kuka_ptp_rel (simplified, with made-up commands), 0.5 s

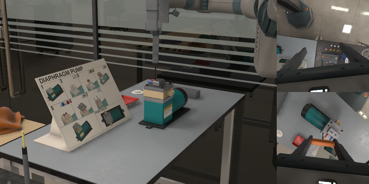R joints 86 54 -81 117 -90 96 -128, 532 -287 281, 0 0 -100, -18 98 0, 79. L joints 8 121 13 117 127 -93 30, 377 460 533, 0 0 -100, 0 100 0, 128. Torso joints 808. Base. Camera 205 1347 640, 23 -93 -30, -97 -24 0

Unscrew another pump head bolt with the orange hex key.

R: PTP_REL {A1 0.04, A2 -0.15, A3 0.54, A4 -0.07, A5 0.32, A6 0.73, A7 -12.93}
R: GRIP(69.4)
L: PTP_REL {A1 0.14, A2 -0.33, A3 -0.31, A4 0.48, A5 -0.35, A6 0.25, A7 0.25}
SET_torso({t1 3.8})
